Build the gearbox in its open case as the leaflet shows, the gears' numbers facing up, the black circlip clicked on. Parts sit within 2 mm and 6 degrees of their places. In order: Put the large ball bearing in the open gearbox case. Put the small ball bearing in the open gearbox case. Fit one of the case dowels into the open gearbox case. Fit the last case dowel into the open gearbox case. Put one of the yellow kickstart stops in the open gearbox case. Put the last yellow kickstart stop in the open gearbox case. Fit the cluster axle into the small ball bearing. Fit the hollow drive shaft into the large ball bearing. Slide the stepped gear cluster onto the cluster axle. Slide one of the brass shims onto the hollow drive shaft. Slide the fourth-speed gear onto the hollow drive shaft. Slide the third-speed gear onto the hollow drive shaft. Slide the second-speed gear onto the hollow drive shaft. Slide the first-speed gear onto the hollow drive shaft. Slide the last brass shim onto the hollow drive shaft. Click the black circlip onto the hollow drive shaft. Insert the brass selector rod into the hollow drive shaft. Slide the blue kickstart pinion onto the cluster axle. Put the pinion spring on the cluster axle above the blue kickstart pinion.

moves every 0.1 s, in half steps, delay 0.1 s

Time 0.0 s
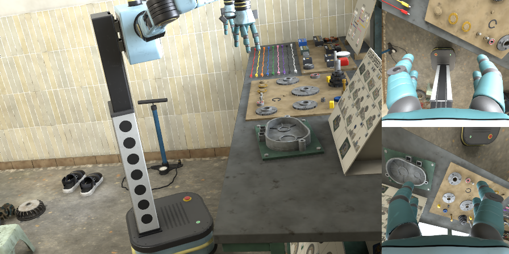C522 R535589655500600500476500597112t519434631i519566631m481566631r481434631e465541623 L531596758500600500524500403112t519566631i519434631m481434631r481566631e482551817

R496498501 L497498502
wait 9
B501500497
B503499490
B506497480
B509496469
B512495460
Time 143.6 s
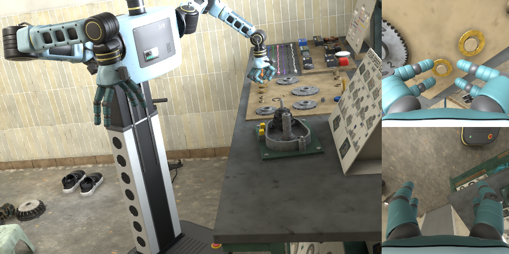C522 R436589518500600500563500578112t519434631i519566631m481566631r481434631e369541554 L557660755500600500418500443034t519525609i519475609m481475609r481525609e500555764

hold
hold
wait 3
L499500498
L500500497
hold
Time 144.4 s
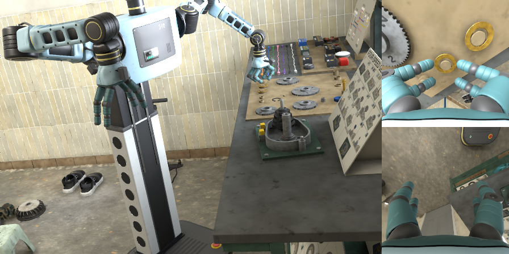C522 R436589518500600500563500578112t519434631i519566631m481566631r481434631e369541554 L557660756500600500418501442034t519525609i519475609m481475609r481525609e500555764

L500500500
hold
hold
L498512501498498501500
L498522501
L498528501
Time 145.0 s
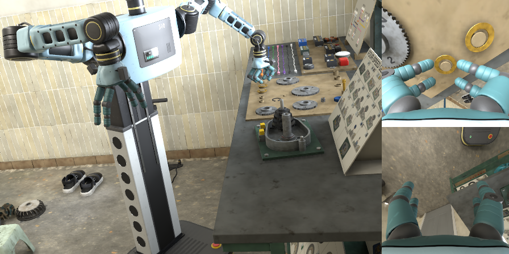C522 R436589518500600500563500578112t519434631i519566631m481566631r481434631e369541554 L557661755500600500419500442034t519525609i519475609m481475609r481525609e501556764

L498526501
L497522500
L498514501
L498508501
hold
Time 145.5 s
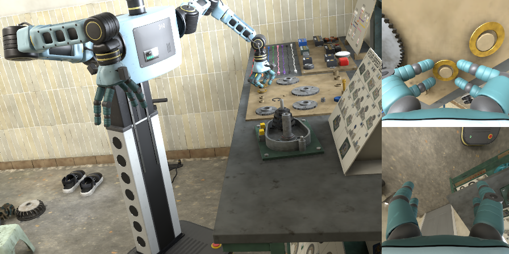C522 R436589518500600500563500578112t519434631i519566631m481566631r481434631e369541554 L558666756500600500419500442034t519525609i519475609m481475609r481525609e504557763

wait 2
Lt500495500i500505500m500505500r500495500
hold
Lt500495500m500505500
Lt500495500i500505500m500505500r500495500
Lt500499499i500502499m500502499r500498499
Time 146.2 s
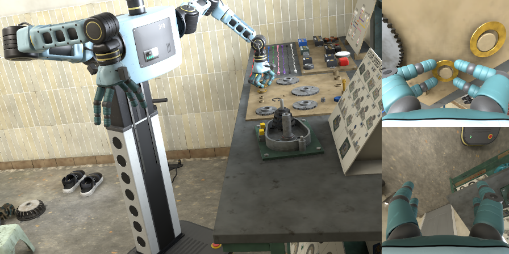C522 R436589518500600500563500578112t519434631i519566631m481566631r481434631e369541554 L558666756500600500419500442025t519520609i519479609m481479609r481521609e504557763

Lt500498498i500504497m500504497r500496497
Lt500497498i500505497m500506497r500494497
L498496501t500496498i500506497
L499488498t500496498m500506497r500494497
L498470491500502500500t500495498i500507497m500507497r500493497
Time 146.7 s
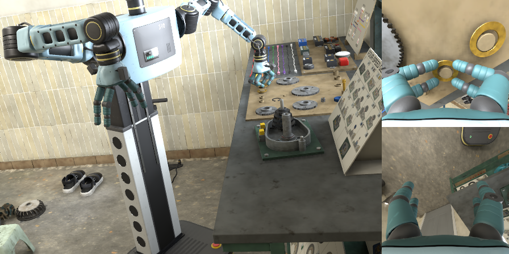C522 R436589518500600500563500578112t519434631i519566631m481566631r481434631e369541554 L558666756500600500419500442021t519518608i519482608m481481609r481519609e503557763

L497452477m500507496r500493496
L498442444500506500500
L497440410500510500500e487488502
L496448382500514500500
L497458367500516500500
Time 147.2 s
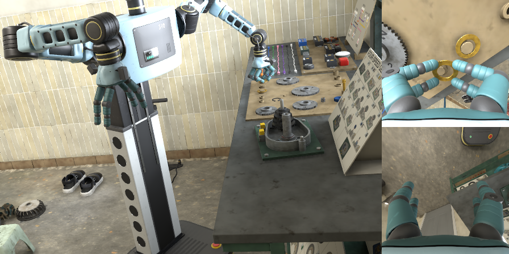C522 R436589518500600500563500578112t519434631i519566631m481566631r481434631e369541554 L557656746500600500417500445020t519518609i519482609m481481609r481519609e500553764

L497468361500518500500
L496470360500518500500
L496470360498516501500
L496470360498516501500
L495472358498516501500
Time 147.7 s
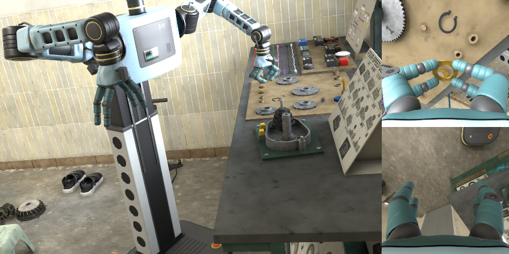C522 R436589518500600500563500578112t519434631i519566631m481566631r481434631e369541554 L557649717500600501411500455020t519518609i519482609m481481609r481519609e509556761

L495472358498516501500
L496470360499516498500
L496470360499518498500
L496470360499518498500
L496470360498516501500
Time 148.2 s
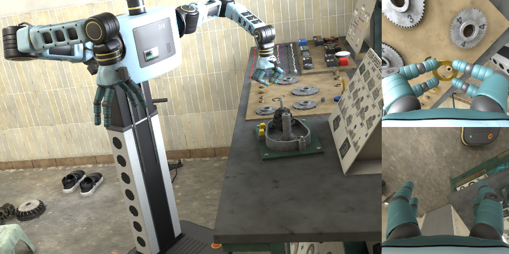C522 R436589518500600500563500578112t519434631i519566631m481566631r481434631e369541554 L557643688500600501406500466020t519518609i519482609m481481609r481519609e526564750

L495470358498516501500
L495470358498516501500e579534395
L495470358499516498500
L498468358499518498500
L496468360499518498500
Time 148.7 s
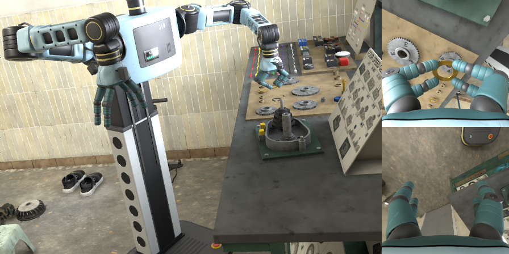C522 R436589518500600500563500578112t519434631i519566631m481566631r481434631e369541554 L556637658499600501403500477020t519518609i519482609m481481609r481519609e541571729

L496470360499518498500
L496470360499516498500
L496470360499516498500
L496470360497516500500
L495470361497516500500
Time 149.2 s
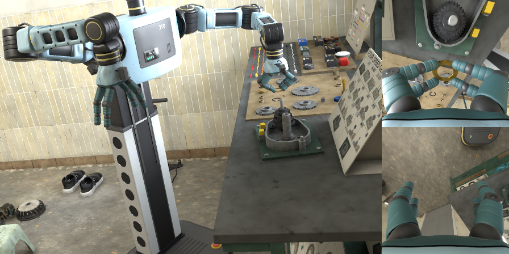C522 R436589517500600500563500578112t519434631i519566631m481566631r481434631e369541554 L556631629499600501401500489020t519518609i519482609m481481609r481519609e548573701

L495472361497516500500
L496478362498518497500
L497510377498516497500
L498544398498512497500
L499568436497508500500
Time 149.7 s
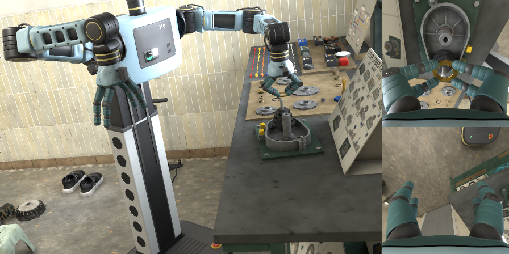C522 R436589517500600500563500578112t519434631i519566631m481566631r481434631e369541554 L555628600499600501400499501020t519518609i519482609m481481609r481519609e544573674

L500570470
L502550493496502498500
hold
hold
hold
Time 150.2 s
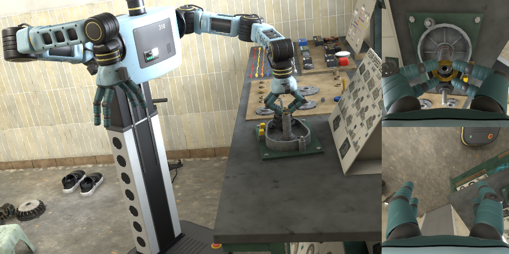C522 R436589518500600500563500578112t519434631i519566631m481566631r481434631e369541554 L555639594500600500400500504020t519518609i519482609m481481609r481519609e541577669

hold
L500500503
hold
hold
L500500507
hold
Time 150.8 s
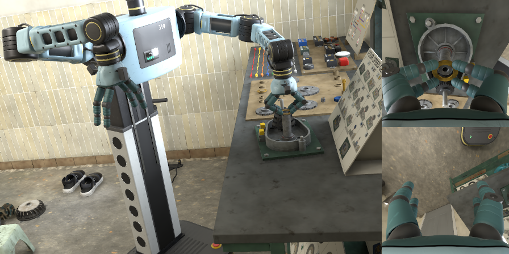C522 R436589517500600500563500578112t519434631i519566631m481566631r481434631e369541554 L555639594500600500400500504020t519518609i519482609m481481609r481519609e541577670

hold
hold
hold
L500502503
L500506503
L500510503
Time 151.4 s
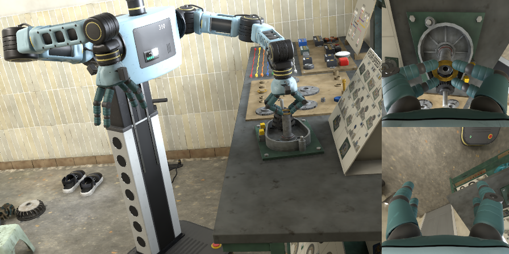C522 R436589517500600500563500578112t519434631i519566631m481566631r481434631e369541554 L555640594500600500400500504020t519518609i519482609m481481609r481519609e541577670

L500514503
L500522503
L500532503
L500546503
L500556503
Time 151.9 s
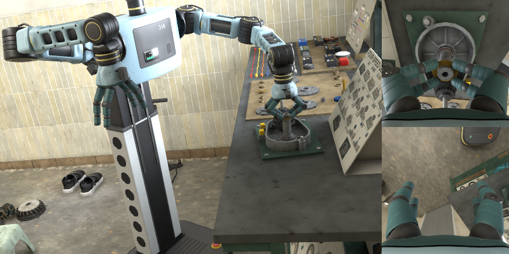C522 R436589517500600500563500578112t519434631i519566631m481566631r481434631e369541554 L555645594500600500400500504020t519518609i519482609m481481609r481519609e540579669

L498564504
L500562503
L500554503
L500540503
L498524504
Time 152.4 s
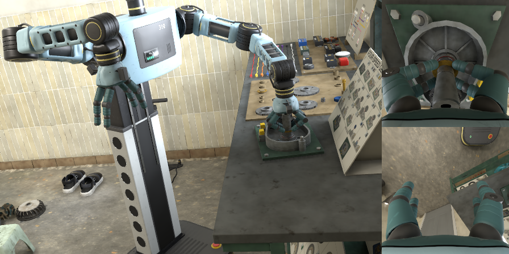C522 R436589517500600500563500578112t519434631i519566631m481566631r481434631e369541554 L555657594500600500400500504020t519518609i519482609m481481609r481519609e538584667

hold
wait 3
Lt500498499i500504498m500504498r500496498
L500500503t500503500i500498500m500498500r500502500
Lt500507501i500493501m500494501r500506501
Lt500508501i500492501m500493501r500507501
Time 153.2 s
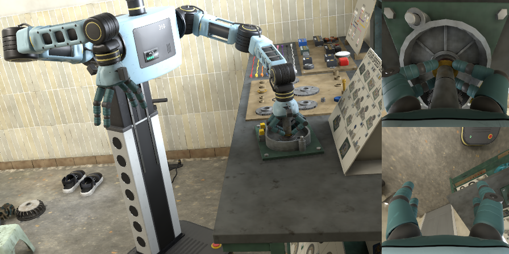C522 R436589517500600500563500578112t519434631i519566631m481566631r481434631e369541554 L555658594500600500400500504022t519519609i519481609m481480609r481519609e537585667

Lr500506501
Lt500502500i500497500r500503500
Li500499500m500499500r500501500
L500496503
L500474503
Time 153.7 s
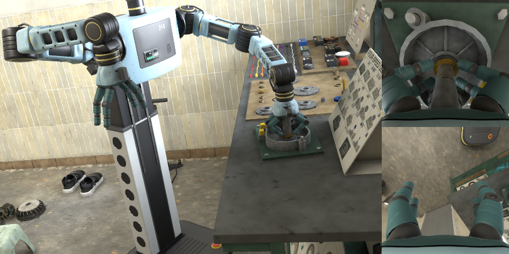C522 R436589517500600500563500578112t519434631i519566631m481566631r481434631e369541554 L555658594500600500400500504034t519525609i519475610m481474610r481525610e537585667

L500446503
L500410503
L498386504
L500368503
L499366508
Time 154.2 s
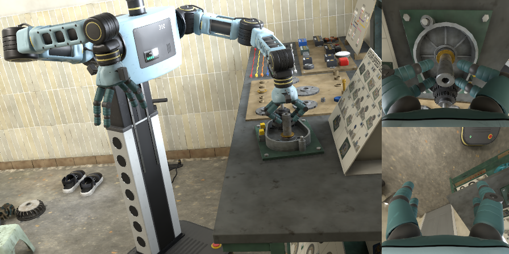C522 R436589517500600500563500578112t519434631i519566631m481566631r481434631e369541554 L555641594500600499400500504034t519525609i519475610m481474610r481525610e541578670

L497380532
L494404562
L491452594
L491498617
L490530628
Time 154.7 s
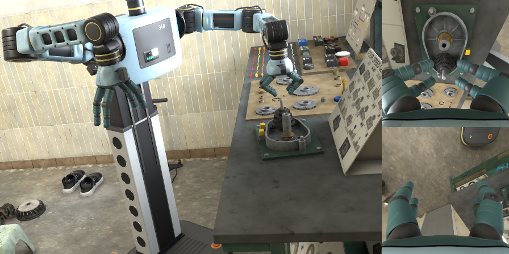C522 R436589517500600500563500578112t519434631i519566631m481566631r481434631e369541554 L554625607501600499400501504034t519525609i519475610m481474610r481525610e547571684

L489544631
L488550632
L488550632
L488550632
L487550635
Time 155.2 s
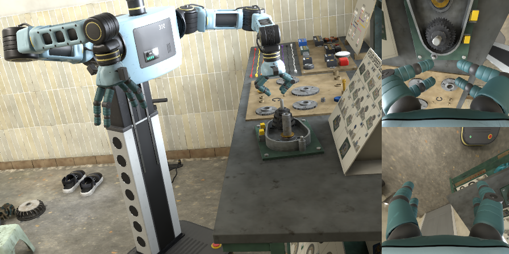C522 R436589517500600500563500578112t519434631i519566631m481566631r481434631e369541554 L553635633501600499400501504034t519525609i519475610m481474610r481525610e547574710

L487552635
L488552632
L488550632
L488552630
L488562620
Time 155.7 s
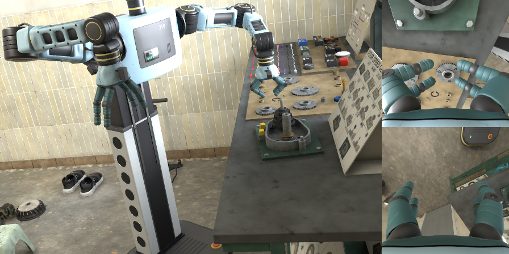C522 R436589518500600500563500578112t519434631i519566631m481566631r481434631e369541554 L550645660500600499400500504034t519525609i519475610m481474610r481525610e539572734

L490572606
L493574576
L495566546
L497544522
L497522510
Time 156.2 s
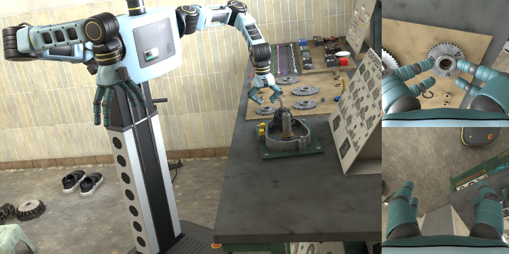C522 R436589518500600500563500578112t519434631i519566631m481566631r481434631e369541554 L549659674500600500400500504034t519525609i519475610m481474610r481525610e533571742

hold
hold
L498500501
hold
L500506500
L498516501
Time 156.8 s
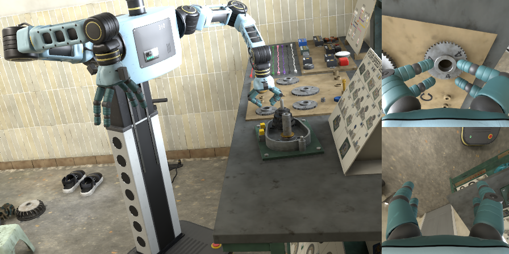C522 R436589518500600500563500578112t519434631i519566631m481566631r481434631e369541554 L549660675500600500400500504034t519525609i519475610m481474610r481525610e533572742

L498524501
L497528502
L498526504
L500518503
L500510500
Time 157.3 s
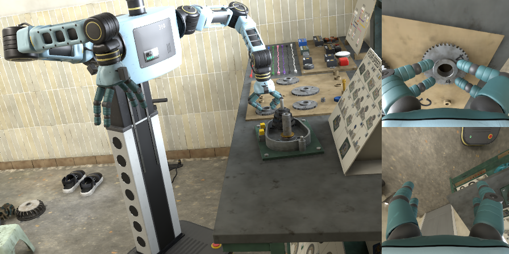C522 R436589518500600500563500578112t519434631i519566631m481566631r481434631e369541554 L549665675500600500400500504034t519525609i519475610m481474610r481525610e534574741

hold
L498504501
hold
hold
Lt500495500i500505500m500505500r500495500
hold
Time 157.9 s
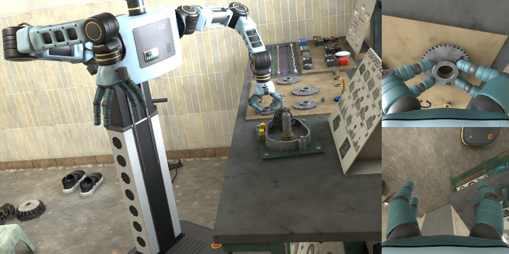C522 R436589518500600500563500578112t519434631i519566631m481566631r481434631e369541554 L549665675500600500400500504033t519524609i519475609m481475609r481524609e534574741

Lt500495500
Lt500501500i500501500m500505500r500495500
Lt500498498i500504498m500504498r500496498
Lt500492495i500512493m500511493r500489493
Lt500487492i500518488m500516488r500484488
Lt500488492i500518487m500517487r500483487
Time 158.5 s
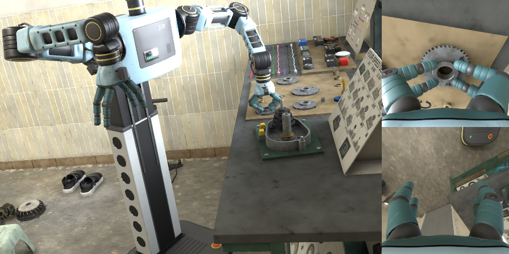C522 R436589518500600500563500578112t519434631i519566631m481566631r481434631e369541554 L549666675500600500400500504022t519519607i519481608m481482608r481519608e534574740

L500498503t500489493i500517488m500516489r500484488
L500494503
L491488492
L475482471
L455472441
L439460416e531516449
L434444397
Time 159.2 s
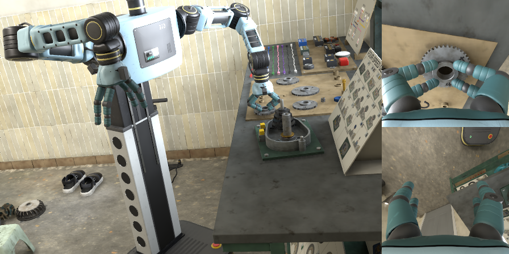C522 R436589518500600500563500578112t519434631i519566631m481566631r481434631e369541554 L545663669500600500400500504022t519519607i519481608m481482608r481519608e536576737

L437436387
L446432380
L457432377
L471430376
L487428374
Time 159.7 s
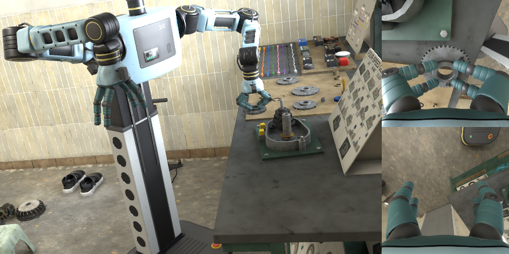C522 R436589518500600500563500578112t519434631i519566631m481566631r481434631e369541554 L534650645500600500400500504022t519519607i519481608m481482608r481519608e545579717

L502426373
L518426375
L534426379
L549428382
L561432388
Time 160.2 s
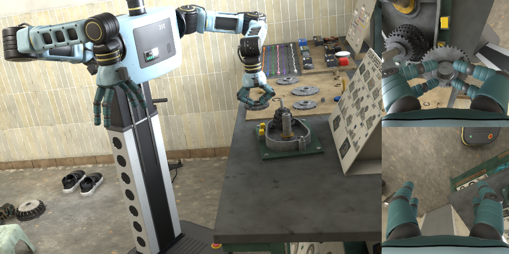C522 R436589517500600500563500578112t519434631i519566631m481566631r481434631e369541554 L537636619500600501400500504022t519519607i519481608m481482608r481519608e547578692

L574434393
L580458404
L581496415
L566534438
L542556466
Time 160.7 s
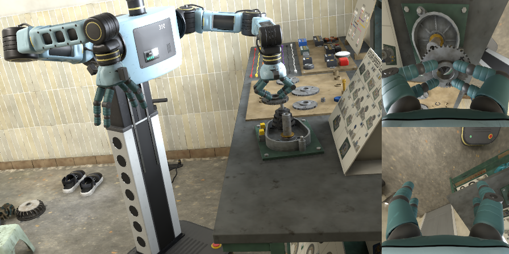C522 R436589517500600500563500578112t519434631i519566631m481566631r481434631e369541554 L551629598499600501400499504022t519519607i519481608m481482608r481519608e543574672

L522554489
L508536501
hold
hold
hold
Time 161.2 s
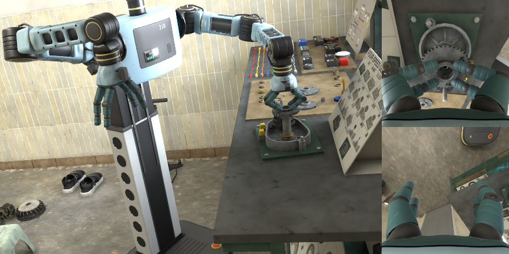C522 R436589517500600500563500578112t519434631i519566631m481566631r481434631e369541554 L555637594500600500400500504022t519519607i519481608m481482608r481519608e541577670

hold
L501500504
L501504504
L501506504
L500508503
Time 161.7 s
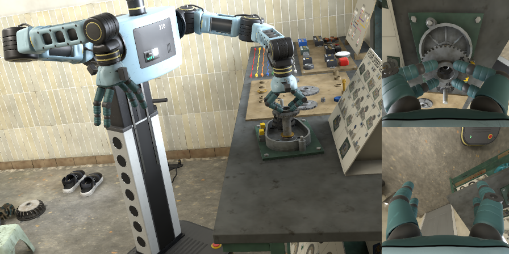C522 R436589517500600500563500578112t519434631i519566631m481566631r481434631e369541554 L556638594500600500400500504022t519519607i519481608m481482608r481519608e541577670

L498510504
L498510504
hold
hold
L500498503
